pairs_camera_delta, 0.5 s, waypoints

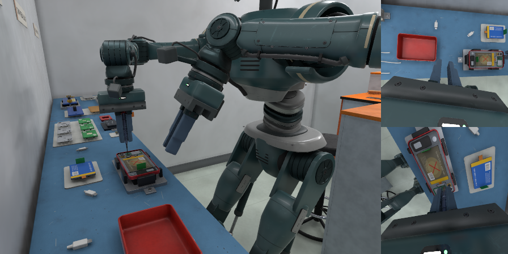R -169 26 654, 3 96 29, -94 13 -33, 9. L -34 31 451, -47 88 13, -25 -27 93, 16. Base. Camera 290, -2 -96 -28

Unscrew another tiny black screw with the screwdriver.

R: position x=+0 y=+5 z=+2 rotation rx=+0.0 ry=-1.4 rz=-0.4 grip=-9 | L: position x=+0 y=+0 z=+0 rotation rx=+0.0 ry=+0.2 rz=+0.0 | base forward=+0 left=+0 turn_left=+0.0
